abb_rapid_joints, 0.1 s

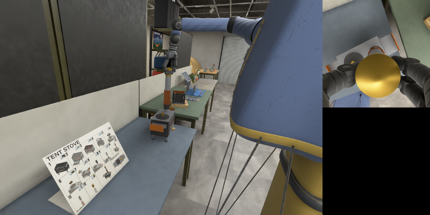R joints 130 69 -129 106 -80 5 -125, 704 -589 558, 16 -6 -99, -35 -94 0, 38, tips 0 -31 176, 15 30 178, -15 30 177. Torso joints 900. Base. Camera 182 664 721, 39 -85 -34, -90 -43 5
MoveAbsJ [130.5,68.8,-128.8,106.2,-80.3,4.6,-125.4], vmax, fine, tool0;
g_MoveTo 38.2;
Set_thumb [0.0,-30.7,175.6];
Set_index [15.2,29.8,177.6];
Set_middle [-15.2,30.2,177.4];
Set_torso [899.5];
Set_base [0.0,0.0,0.0];

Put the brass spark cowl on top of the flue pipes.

MoveAbsJ [130.5,68.8,-128.7,106.1,-80.3,4.7,-125.5], vmax, fine, tool0;
g_MoveTo 31.7;
Set_thumb [0.0,-29.8,175.6];
Set_index [15.2,29.3,177.7];
Set_middle [-15.2,29.7,177.5];
